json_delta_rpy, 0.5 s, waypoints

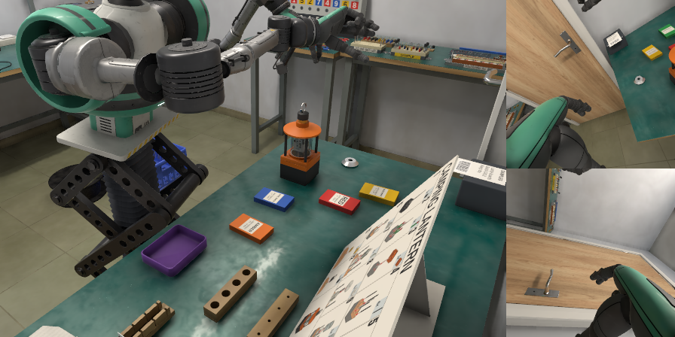R 567 174 335, 95 8 -30, 3 94 34, 96, tips 15 -12 123, 23 106 124, 6 106 125, -10 40 66, -21 39 60. L 357 372 236, 0 0 -100, -100 0 0, 96, tips 15 12 123, 23 -106 124, 6 -106 125, -10 -40 66, -21 -39 60. Base. Camera 615 -797 561, -28 81 -52, 95 32 -1

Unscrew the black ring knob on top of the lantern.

{"right": {"position": {"x": -47.2, "y": -42.5, "z": -62.1}, "rotation": {"roll": 18.6, "pitch": 49.6, "yaw": -24.2}, "thumb": {"thumb_x": -0.2, "thumb_y": 0.3, "thumb_z": 0.1}, "index": {"index_x": -0.2, "index_y": 0.1, "index_z": -0.1}, "ring": {"ring_x": -0.1, "ring_y": 0.3, "ring_z": 0.1}, "little": {"little_x": 0.2, "little_y": 0.0, "little_z": 0.0}}, "left": {"position": {"x": 0.2, "y": 0.1, "z": 0.3}, "thumb": {"thumb_x": -0.1, "thumb_y": -0.3, "thumb_z": 0.1}, "index": {"index_x": -0.1, "index_y": -0.1, "index_z": -0.1}, "middle": {"middle_x": 0.1, "middle_y": 0.0, "middle_z": 0.0}, "ring": {"ring_x": -0.1, "ring_y": -0.3, "ring_z": 0.1}, "little": {"little_x": 0.2, "little_y": 0.0, "little_z": 0.0}}, "base": {"forward": 0.1, "left": 0.1, "turn_left": 0.0}}
